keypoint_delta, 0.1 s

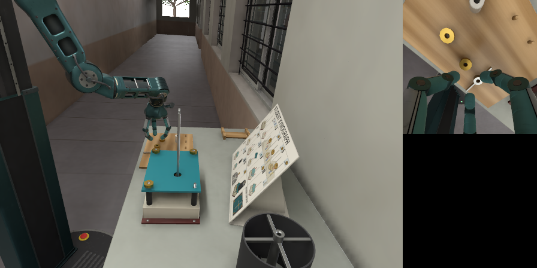R -166 504 989, -1 100 -1, 33 -1 -94, 39, tips 0 -27 153, 24 14 152, -24 14 153. Base. Camera 586, 3 44 90, 100 -6 0

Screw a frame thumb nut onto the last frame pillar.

R501507514497499504507500498i500500500m500500500 B500500500
